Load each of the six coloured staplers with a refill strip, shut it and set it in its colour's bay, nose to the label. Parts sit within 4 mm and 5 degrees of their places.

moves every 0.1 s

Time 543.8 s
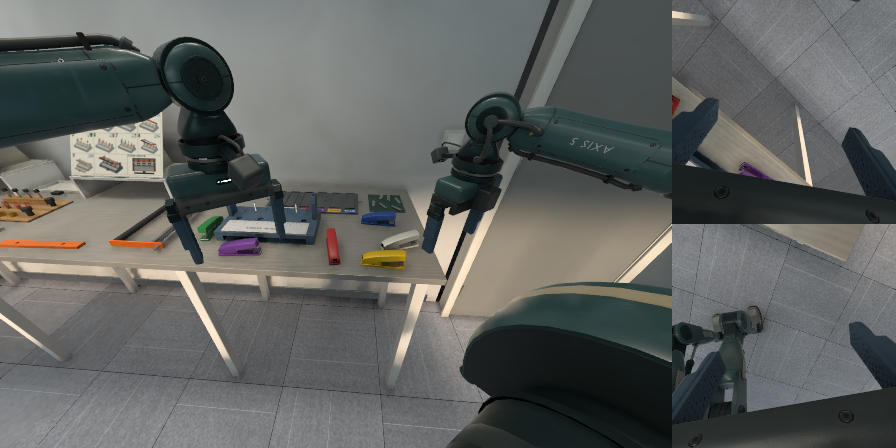C534 R559569338500600500587501550110e619528296 L468556319500600501413501451110e415511266

hold
hold
L499501503502501499500
L498502507504503499500
L497503512507505498500
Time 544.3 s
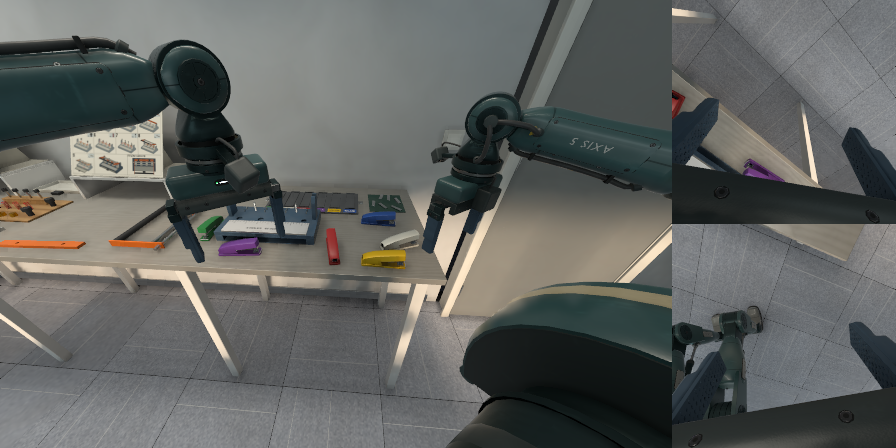C534 R559569338500600500587501550110e619528296 L467556321502600505412503453110e414511266

L496504516509507497500
L494504521512509496500e487513498
L492504525515510497500e484518498
L491502529519512497500e482519496
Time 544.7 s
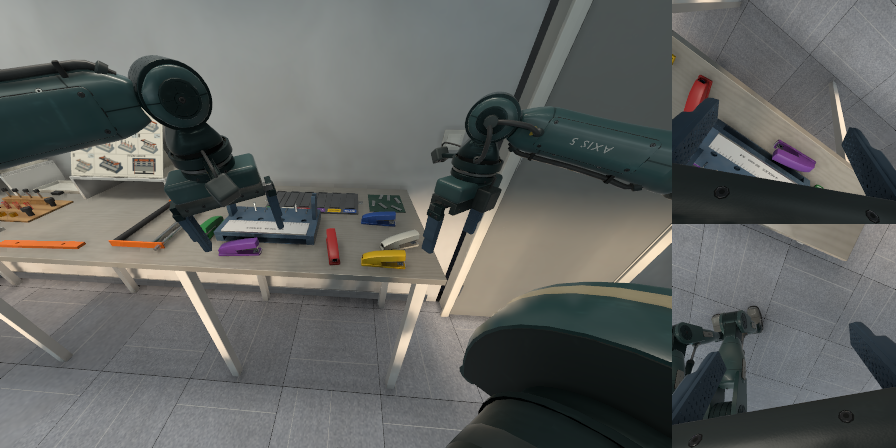C534 R559569338500600500587501550110e619528295 L464558330508597523407515468110e410517265

L489500532522514498500e480520493
L486497534525515499500e479523492
L483493535528516501500e478525490
L480488535531516504500e477528488
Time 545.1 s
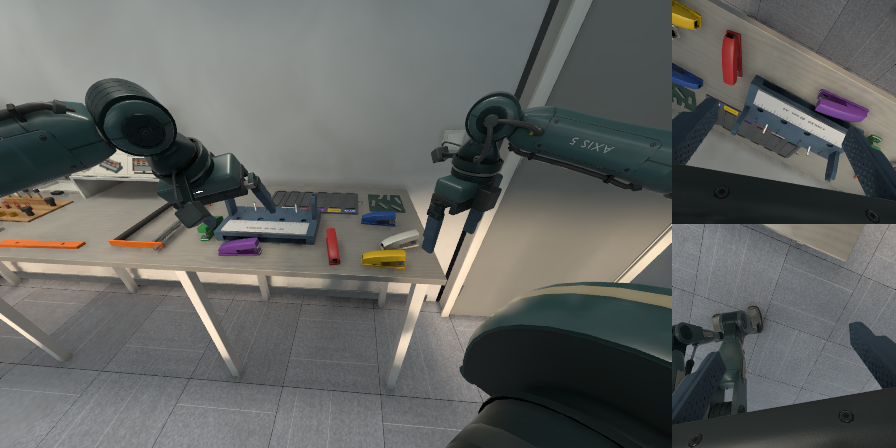C534 R559569338499600500587501550110e619528296 L458555345517582555402522497110e401526262

L478483532533516508500e477529485
L475477529535516511500e477530482
L471473523537515515500e478533480
L469470515538514520500e478533477
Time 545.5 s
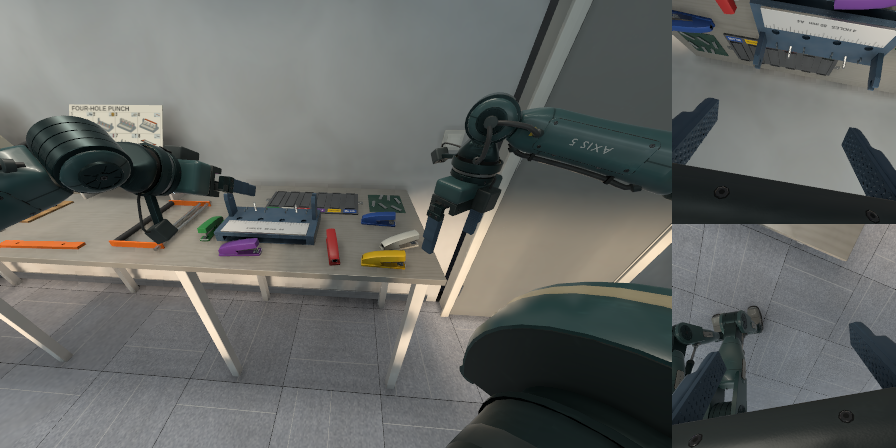C534 R559569338499600500587501550110e619528295 L447546356521548585403496526110e391539255

L468470507539512524500e480532473
L468471499538509528500e482533471
L470473490537507531500e484532469
L474475481535505534500e486529467
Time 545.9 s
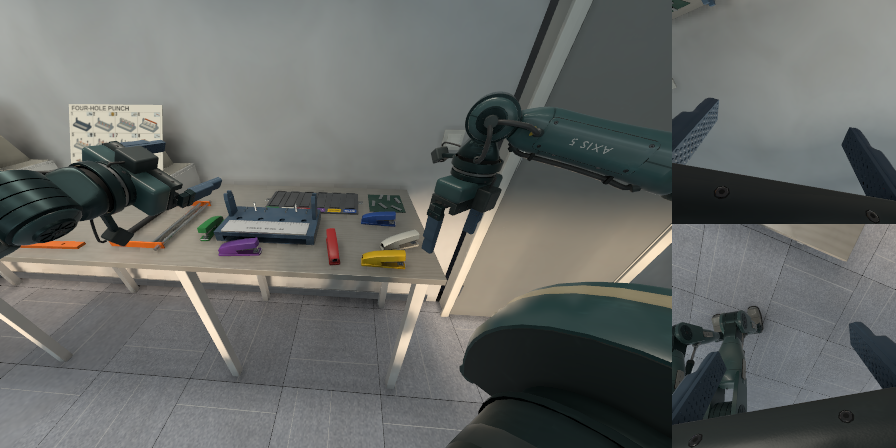C534 R559569338499600500587501550110e619528296 L433533354521506598421443521110e384552243

L478480474534503538500e488528465
L485485469532502541500e491526465
L492491464530501543500
L498497462528501543500
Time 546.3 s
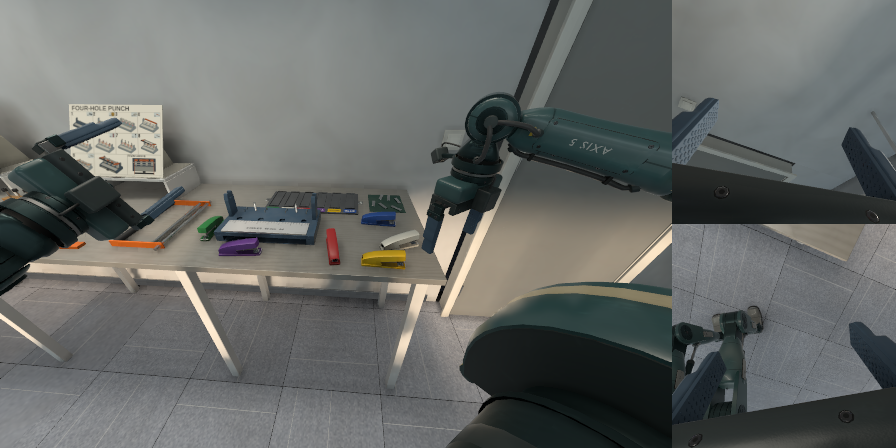C534 R559569338499600500587501550110e619529296 L428528340530477593470406486110e379562227

L504505460525501544500
L510512460523501545500
L514518461521502545500
L515524464519502544500
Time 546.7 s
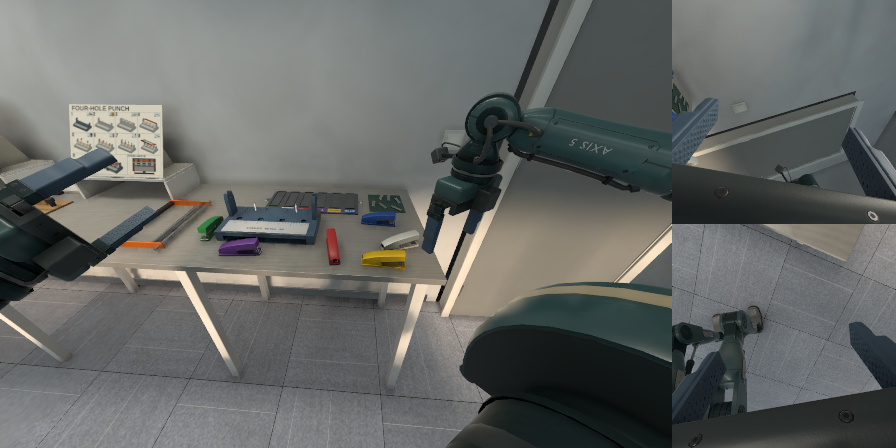C534 R559569338499600500587501550110e619529296 L433534323549474583532416455110e377567212

L515529466517503542500
L515532468514504539500e501504473
Re500498499 L513534471512505537500e501502476
L511534474510506534500e501499479
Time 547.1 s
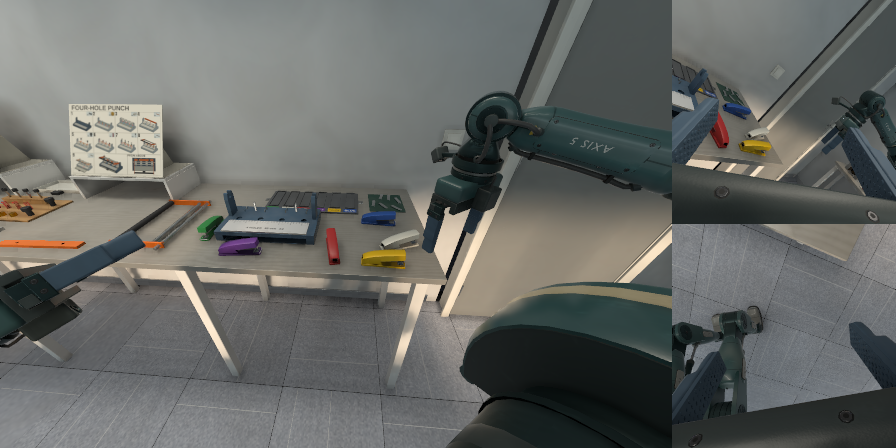C534 R559569338500600500587500550110e619528296 L438548310564491576567457439110e378568200

L508532476508506531500e501496481
L506530479506505527500e501495483
L504527482505505523500e501496486
L503522486503505518500e501497491
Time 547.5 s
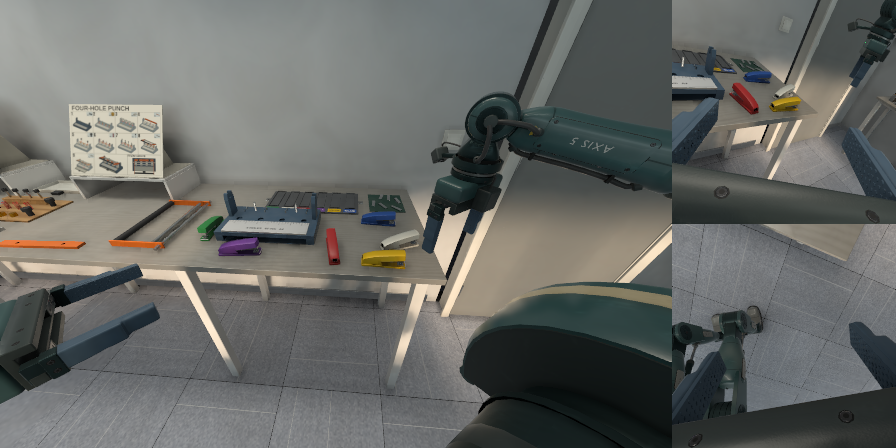C534 R559569338500600500587501550110e619528295 L441560301570510571572490431110e378566192

L502518489502504514500e501498493
L500512492502503510500
L500507496
L500502499500500502500
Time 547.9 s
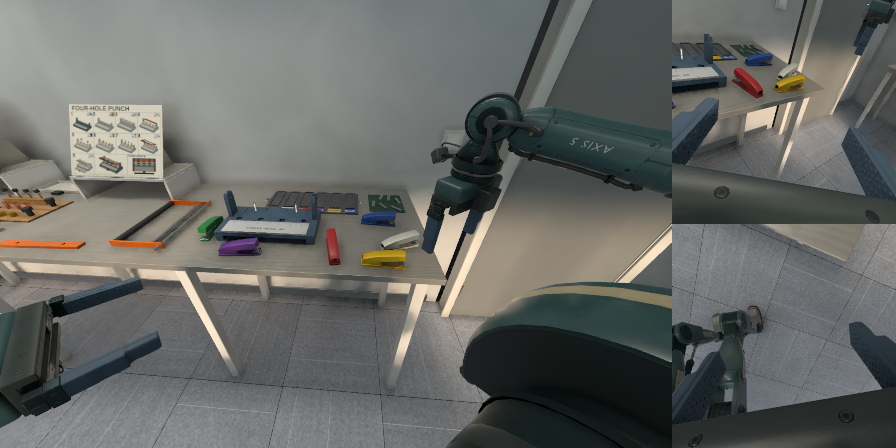C534 R559569338500600500587501550110e619528295 L441565298570517569570500429110e378566190

hold
hold
R498499499500499501460 L500500500500500499460
R488495496503495504460 L500500500500501499460
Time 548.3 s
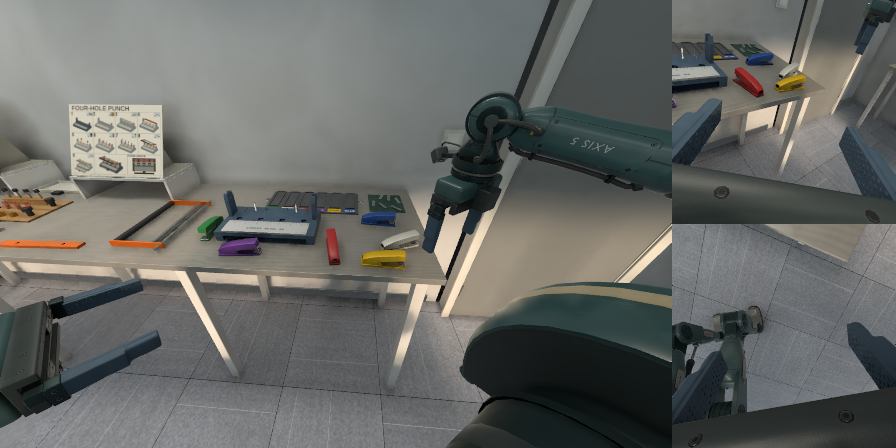C534 R558569338498600500586501551102e619528295 L441565298570517569570500429100e378565190

R476492492506491508460 L500500500499501499460
R463496487508486515460 L500500500499500500460
R454503483509482520461 L500500500500500500461
R450506480507480519500
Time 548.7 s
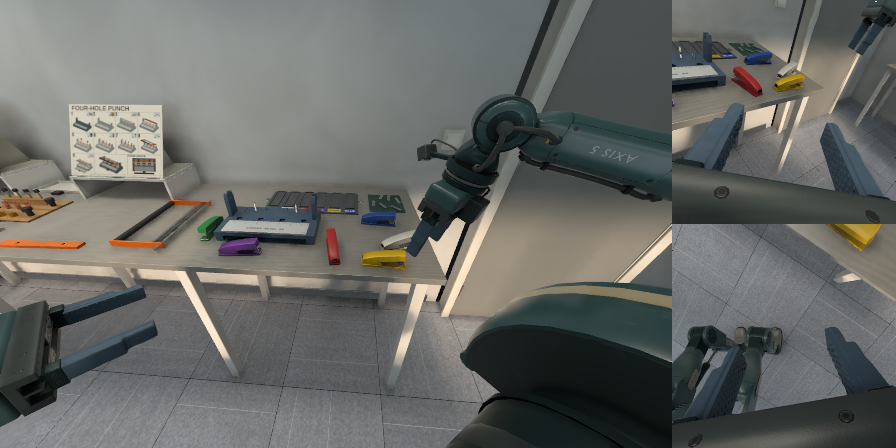C534 R541568332475596509571512569066e620529293 L441565298571517569570499428064e378566190

R451507479504480514500
R457508481501482508500
R465507484500485503500
R468506486499486501500e462556549
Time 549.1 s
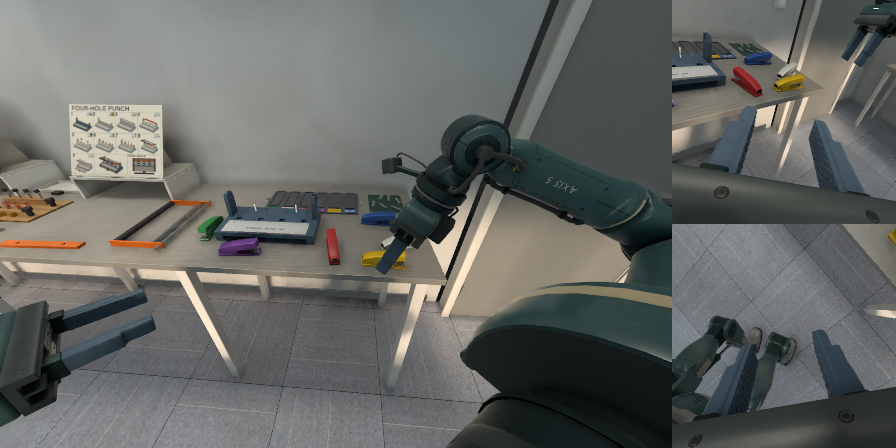C534 R524571324464593503550517585050e614545307 L441565298571517569570499428048e378566190

R465507484499484497500e447544551
R459508480500481491500e431528555
R457509479502480484500e418507554
R460508480505481479500e414487545
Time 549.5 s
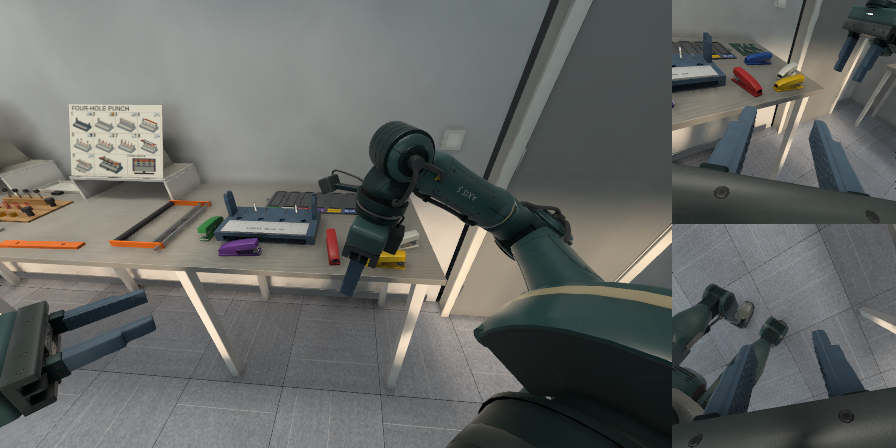C534 R507575316481598496528509596050e587558329 L441565298571517569570499428048e378566190

R463507481506482480500e422475532
R466506483505483485500e437473519
R478504490502489492500e462482508
R492502496
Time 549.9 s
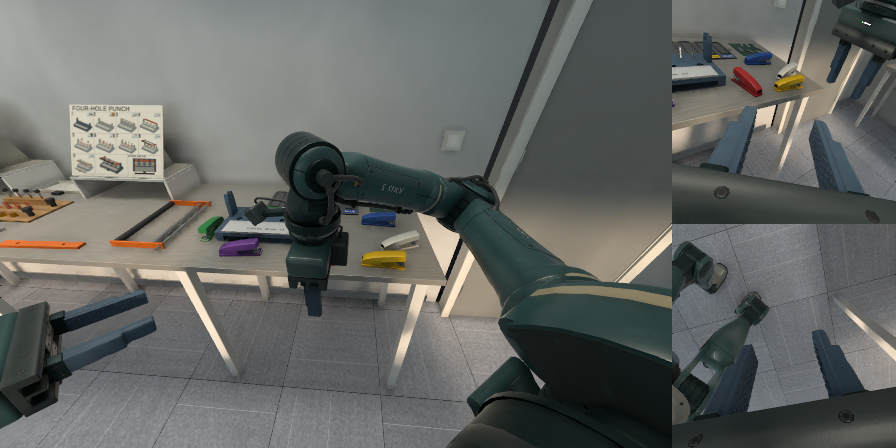C534 R496577310500600500509500600050e561549339 L441565298571517569570499428048e379566190

R500501499500499500500
hold
hold
hold
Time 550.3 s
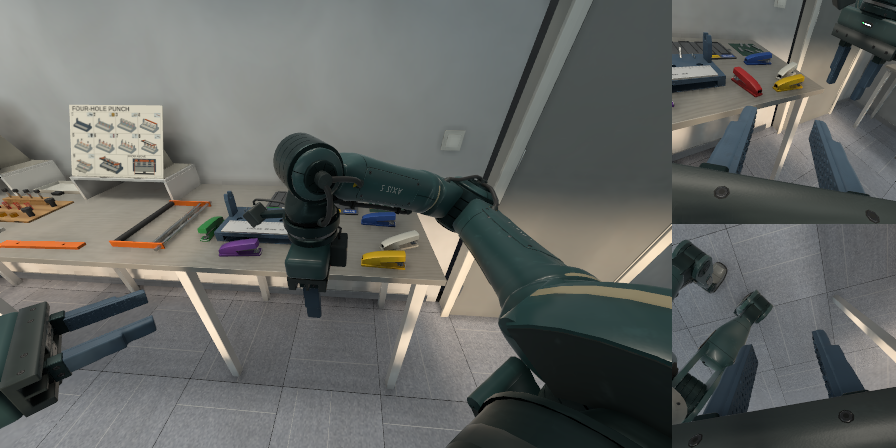C534 R496577310500600501509499600050e560549339 L441565298571517569570499428048e379566190

B501498500
B502495500
B504491499
B506486499
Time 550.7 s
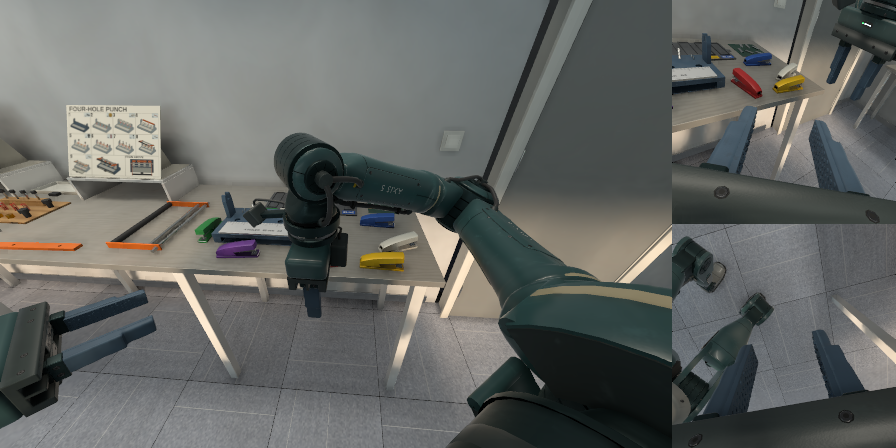C534 R496577310500600501509499600050e559549338 L441565298571517569570499428048e378566189

B508482499
B510478499
B511475499
B513472499
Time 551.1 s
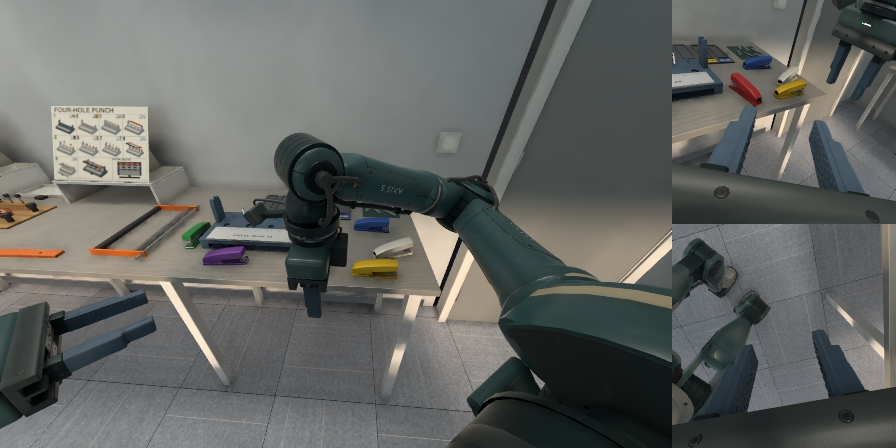C534 R496577310500600500509500600050e559549337 L441565298571517569570499428048e378566189

B514469498
B515466498
B516464498
B516463498
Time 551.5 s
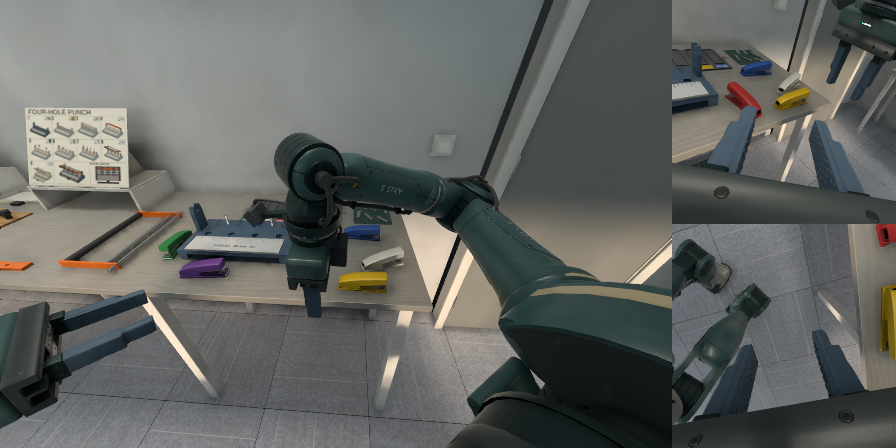C534 R496577310500600500509500600050e558549337 L441565298571517569570499428048e377566188

B517462498
B517461498
B518461498
B517462498
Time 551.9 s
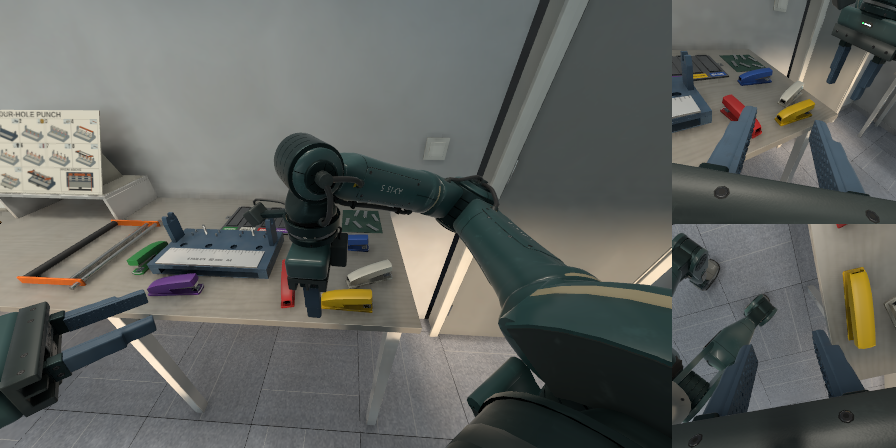C534 R496577310500600500509500600050e558549337 L441565298571517569570499428048e377566188

B517462498
B516463498
B515466498
B514469498
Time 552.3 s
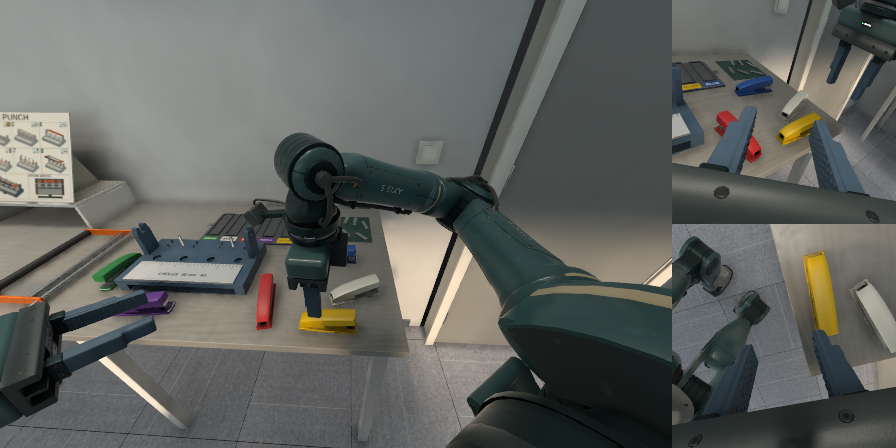C534 R496577310500600500509500600050e559549337 L441565298571517569570499428048e377566188

B513471498
B512473499
B510477499
B508481499
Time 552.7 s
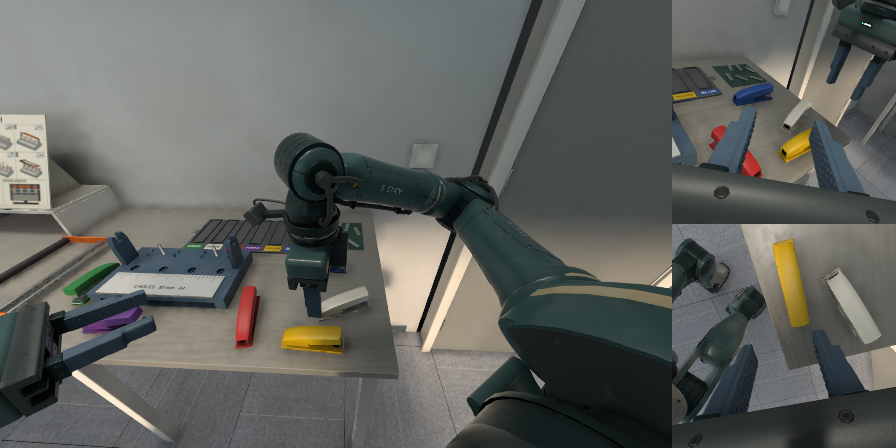C534 R496577310500600500509500600050e559549338 L441565298571517569570499428048e378566189

B506485499
B505489499
B503493500
hold
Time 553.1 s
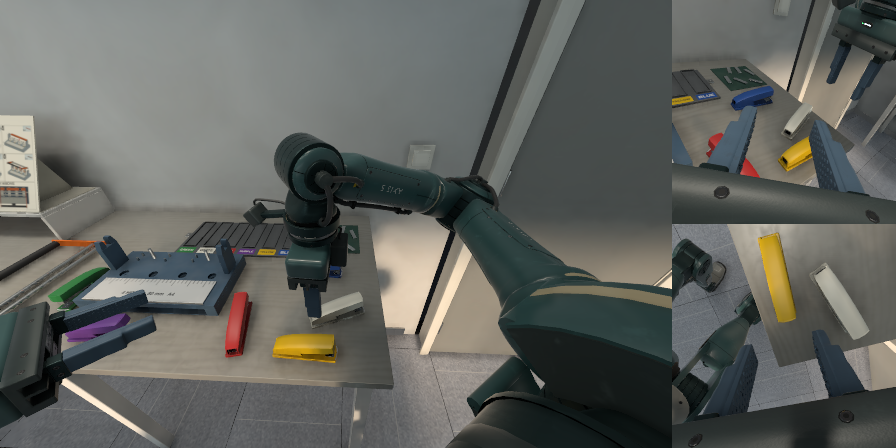C534 R496577310500600500509500600050e560549338 L441565298571517569570499428048e378566190

hold
hold
hold
R500503500
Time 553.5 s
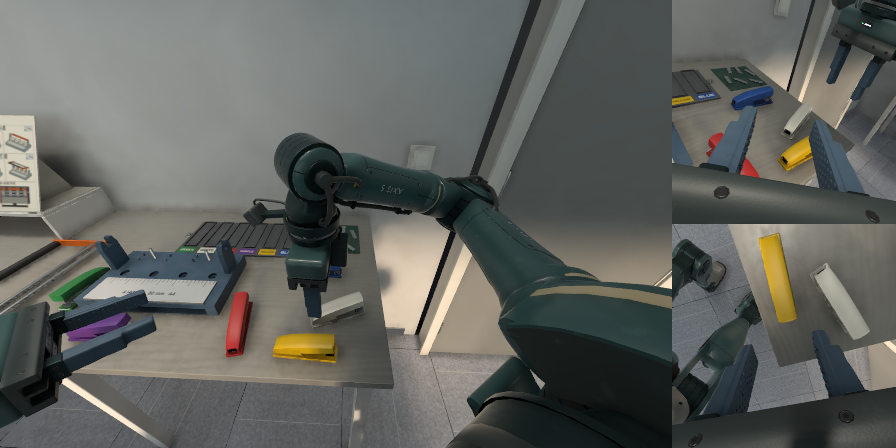C534 R496577310500600500509500600050e560549339 L441565298571517569570499428048e378566190

R500515500e506498499
R500529500e514496499
R500539501e513502498
R500544501e509514497
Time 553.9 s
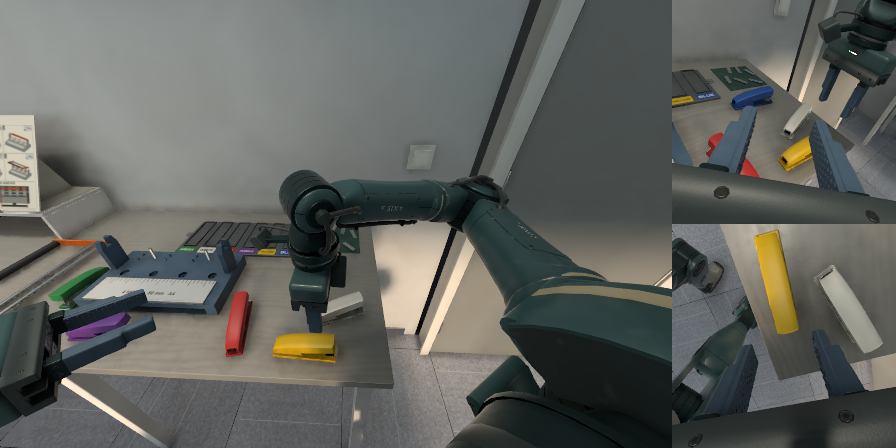C534 R496590310500600500509500600050e564549338 L441565298571517569570499428048e378566190

R500542500499501500500e507517497
R500535500
R500520500
R500507500
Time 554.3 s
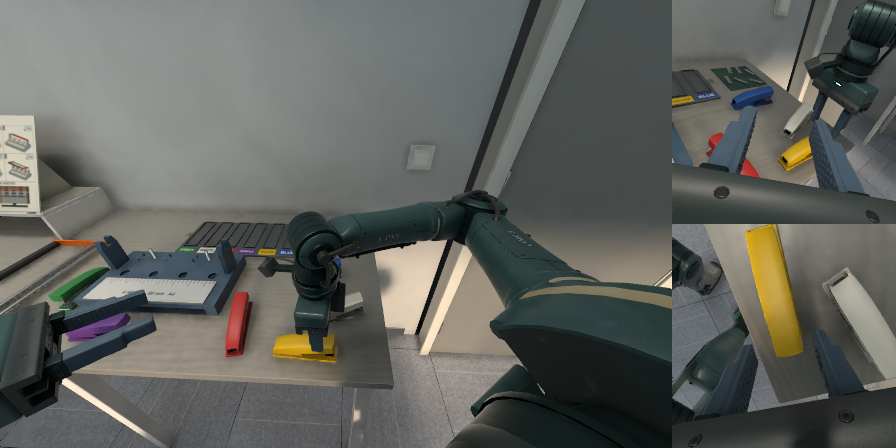C534 R496603310500600500509500600050e566555337 L441565298571517569570499428048e378566190

hold
R500500500
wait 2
R497508500
R494516501500499501500
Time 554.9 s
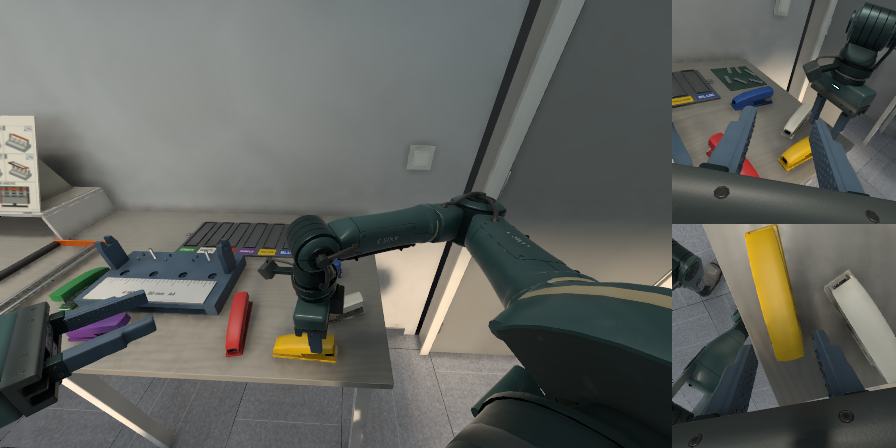C534 R495605310500600500509500600050e565556337 L441565298571517569570499428048e378566190

R494520501
R496520501501499500500
R498520500
R499518500
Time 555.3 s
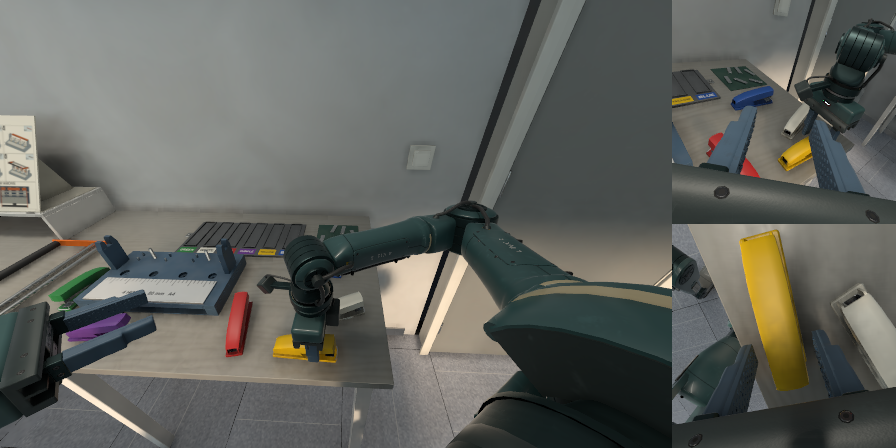C534 R494613311500600500508500600050e564560337 L441565298571517569570499428048e378566190

R500511500
hold
hold
R500500500
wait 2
R500500500500500500468
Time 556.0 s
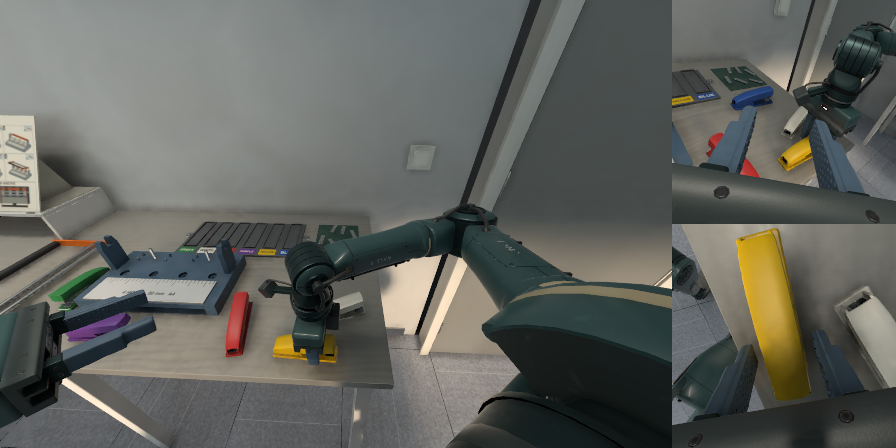C534 R494615311500600501508499600049e565561336 L441565298571517569570499428048e378566190

hold
hold
hold
hold
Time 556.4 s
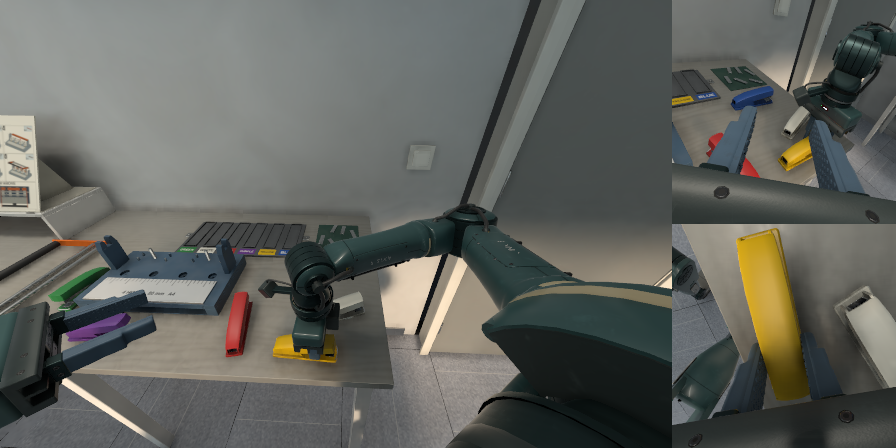C534 R494615311500600501508499600030e565561336 L441565298571517569570499428048e378566190

hold
R500491500
R501474500
R499458501500505501500
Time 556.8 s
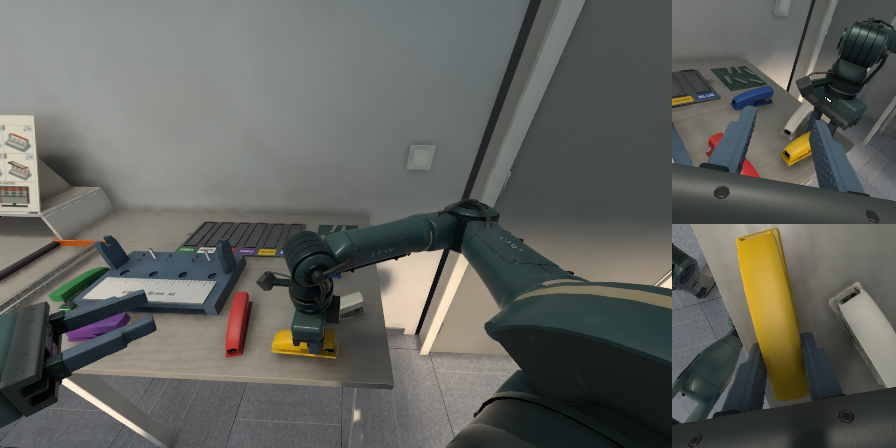C534 R494608311500600500508500600030e564559337 L441565298571517569570499428048e378566190

R496449504500514501500
R493452509500527500500
R489463513499539500500
R487473515499547500500e490476503
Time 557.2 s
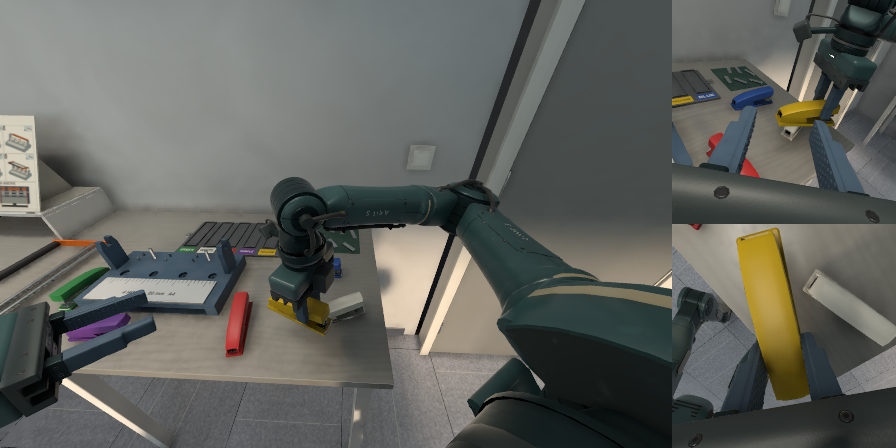C534 R490590315500600500551500586030e561551338 L441565298571517569570499428048e378566190

R486478516500549501500e491474502
R486480516500549501500e492482502
R487482515500549501500e492489501
R487482516500550500500 L506503506
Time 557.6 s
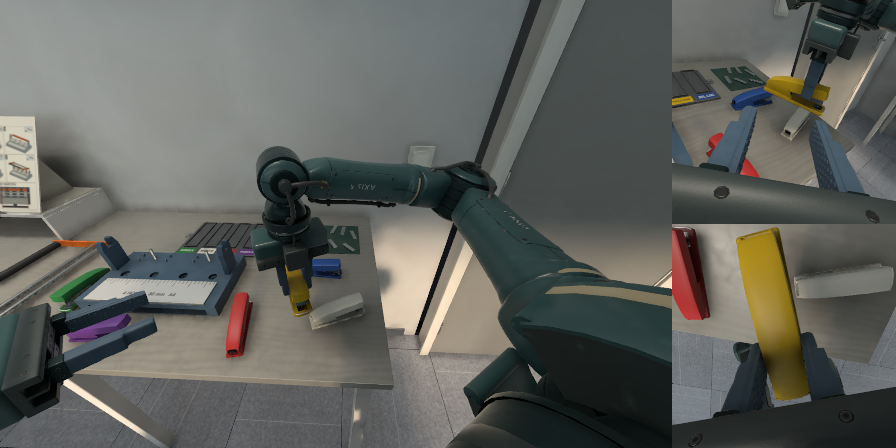C534 R485583322500600500596500529030e557543339 L441566298571517569570499428048e378566190

R486481516500550500500e490477499 L517506517
R486481516500549501500e491473498 L528509527
R486480517500549501500 L534510533
R488482515500547501500 L535510533
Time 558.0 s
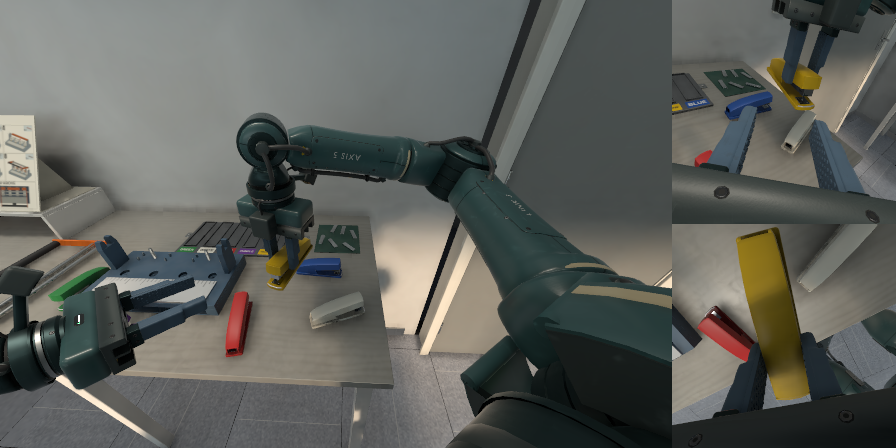C534 R479574329500600500591500459030e553534339 L453569310571517568570499428048e378571205

R489485514500543500500 L532511530500499501500
R492488510500531500500 L522508521
R496494504500514500500 L510503510
hold
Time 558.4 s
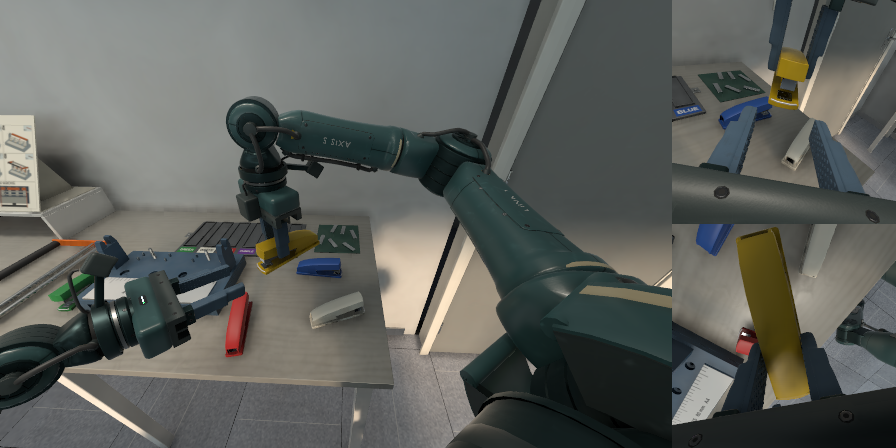C534 R476570332500600500570500429030e550531338 L461572318570517569570500429048e380573218

hold
R500500500500500500500
hold
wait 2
B501502501
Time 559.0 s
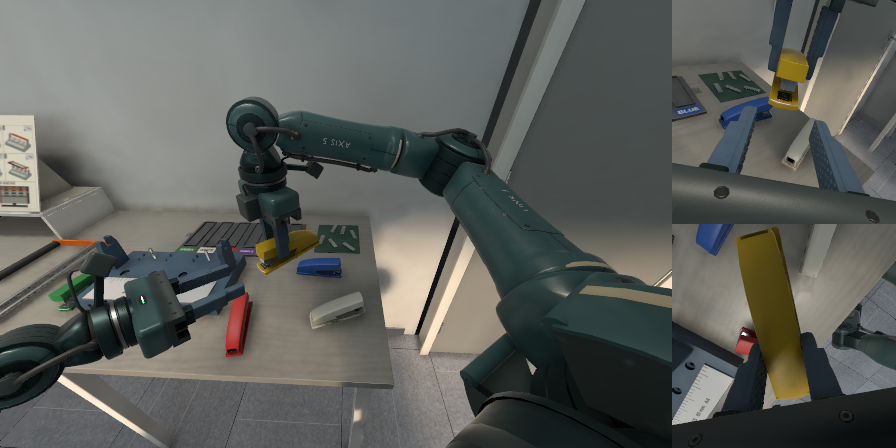C534 R476570332499600500570500429030e550531338 L461572318570518569570500429048e380573218

R500499500 B504506504
B510512509
B515518513
L499501500 B519523517
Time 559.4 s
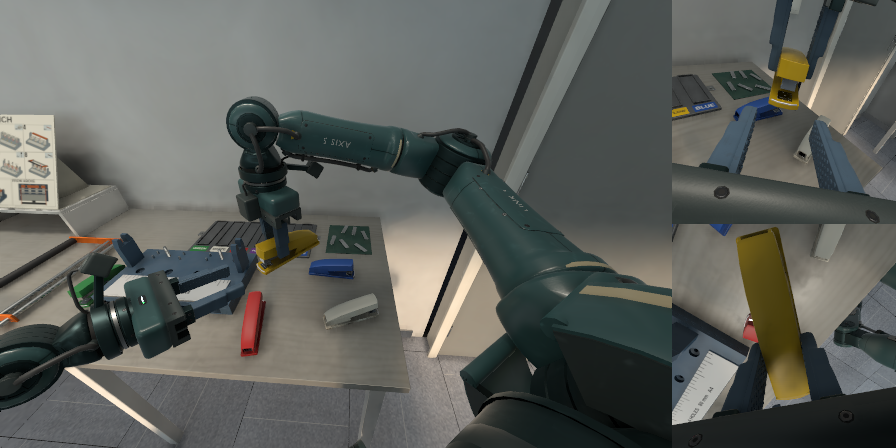C534 R476570332499600500570500429030e552531338 L461572318570518569570500429048e382573219

B523528521
B526532524
B528535525
B529536526
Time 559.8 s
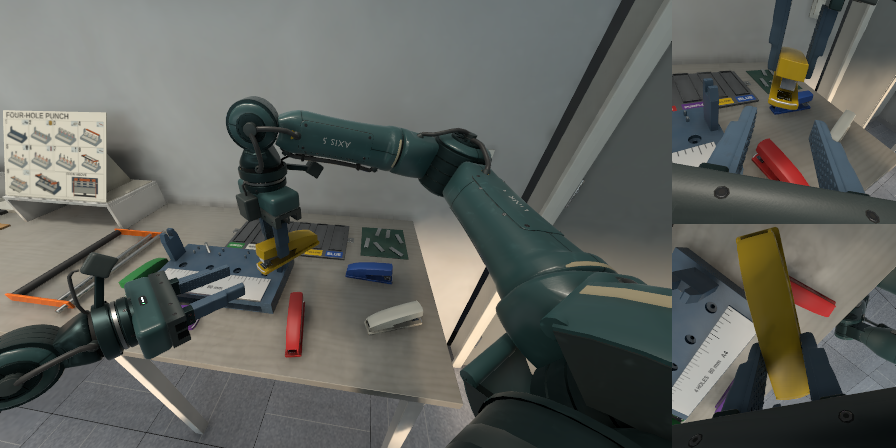C534 R476570332500600500570500429030e553531337 L461572318570518569570500429048e383573219

B529537527
B529536527
B527534525
B525531522
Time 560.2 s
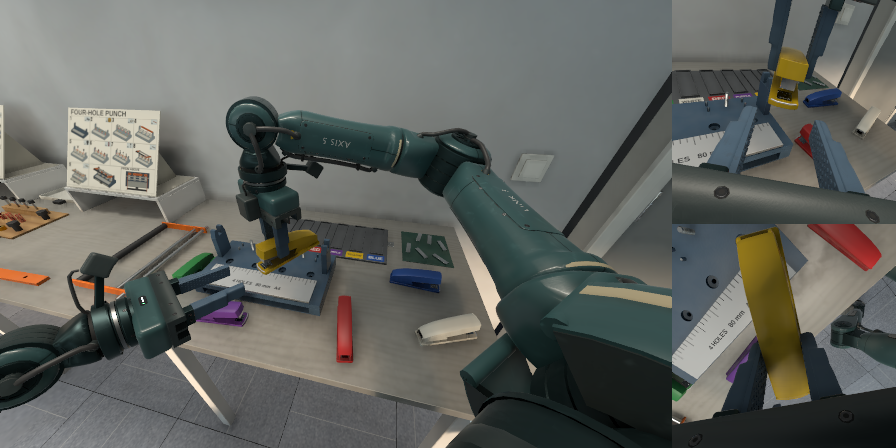C534 R476570332500600500570500429030e553531337 L461572317570517569570500429048e383573219

B522527519
B518522516
B513516513
B508510508
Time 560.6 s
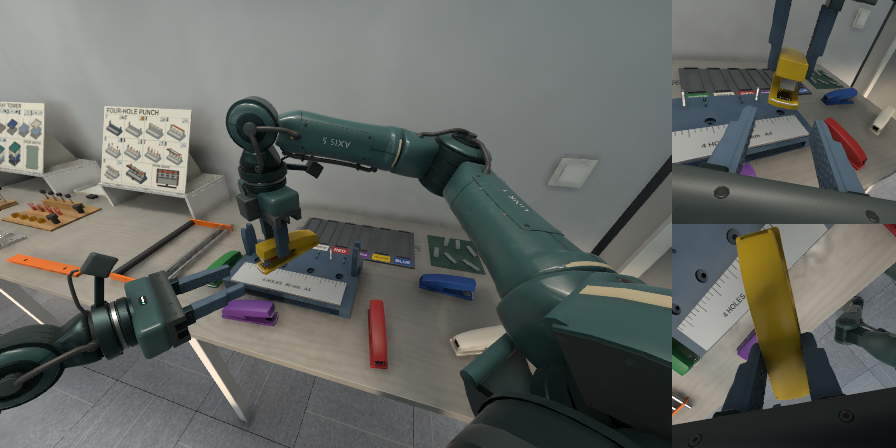C534 R476570332500600500570500429030e551531338 L461572318570517569570500429048e381573219

hold
hold
hold
L511501510500500501500 B500501500
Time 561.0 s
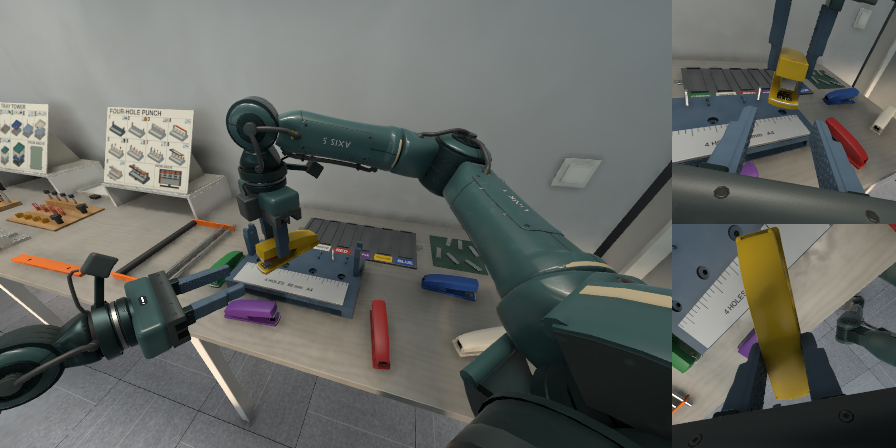C534 R476570332499600500570500429030e550531338 L461572318570518569570500429048e380573218

L520502521
L525504526499500501500
L525505525
L525506523500500501500
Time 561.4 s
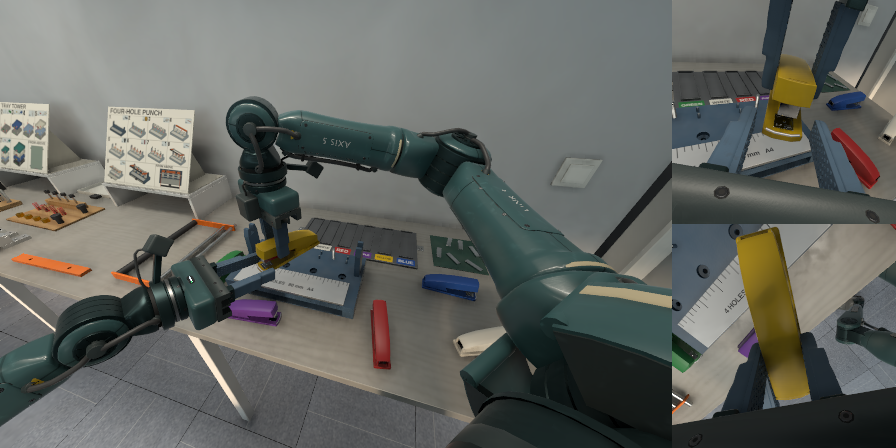C534 R476570332500600500570500429030e550531338 L472573329570519569570500429048e386576232

L521506520
L512504512
L504501504
L500500500
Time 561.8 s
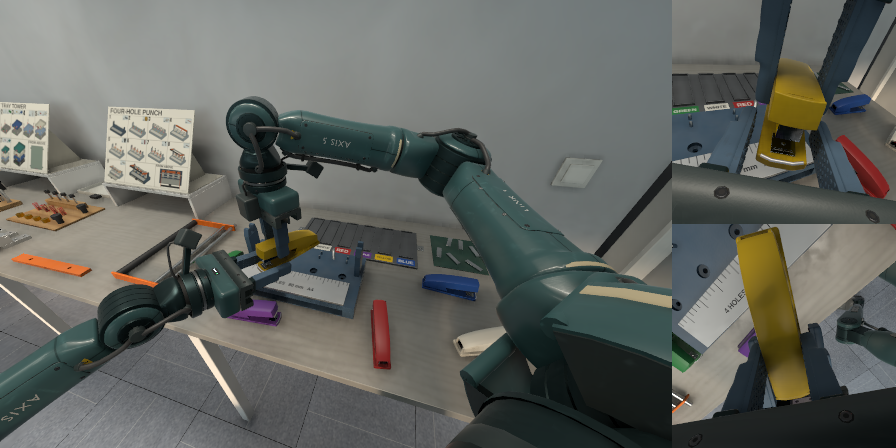C534 R476570332499600500570500429030e550531338 L476575333570519569570501429048e391579239

hold
R500500500500500500506 L500500500500500500472
hold
R500499500
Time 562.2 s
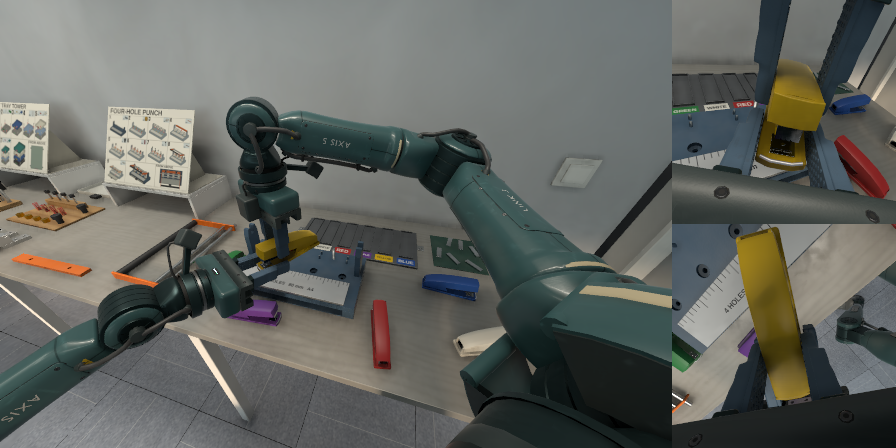C534 R476570332500600499570500429030e550531338 L476575333570519569570501429034e391579239

hold
hold
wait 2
R501495501
R502491502
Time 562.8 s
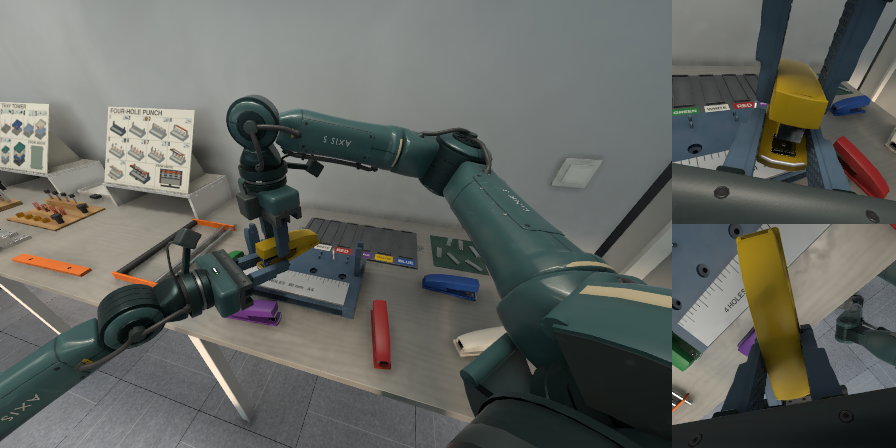C534 R476569332499600499570500429030e550531338 L477574333570518569570501429034e391579239

R504486504e503489498
R506482506e505481496
R509479509e508482496
R512478512e510482495
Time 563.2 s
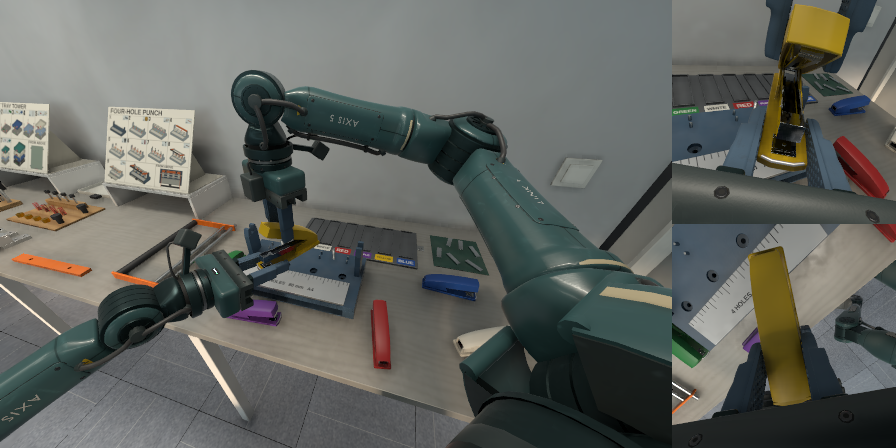C534 R479562335499600499570500429030e552525337 L476575333570519569570501429034e391579239

R516479515e512483495
R518481517e514486495
R520486519e515490496
R521491521e516490495
